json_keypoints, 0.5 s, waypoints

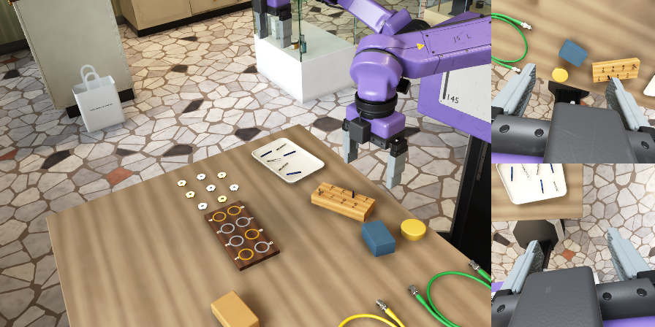R 410 -420 312, 0 0 -100, 0 -100 0, 86. L 567 69 236, 0 0 -100, 0 -100 0, 94. Camera 1116 541 778, -41 -70 -59, -81 57 -10
{"right": {"points": [410.4, -419.9, 432.5, 410.3, -366.9, 312.5, 410.3, -473.0, 312.4]}, "left": {"points": [567.4, 68.5, 356.2, 567.4, 11.6, 236.2, 567.4, 125.6, 236.3]}}

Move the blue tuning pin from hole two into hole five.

{"right": {"points": [420.5, -334.4, 378.0, 417.9, -286.6, 259.3, 437.0, -373.6, 257.3]}, "left": {"points": [567.4, 68.4, 356.2, 567.4, 11.5, 236.2, 567.4, 125.5, 236.2]}}
